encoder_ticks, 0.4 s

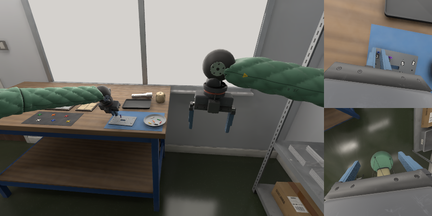R joints 96 37 -81 118 -81 98 -98, 639 -50 229, 0 0 -100, 0 -100 0, 110. L joints 96 54 -110 82 77 -50 37, 978 482 28, 50 2 -87, 3 -100 0, 13. Torso joints 615. Camera 153 20 550, 87 17 -47, 19 -98 0
3138,2464,1122,3387,1130,3168,934,110,3141,2665,798,2983,2925,1481,2471,13,615

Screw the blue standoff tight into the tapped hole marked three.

3138,2463,1121,3386,1130,3167,934,110,3155,2591,770,2960,2804,1280,2998,13,616
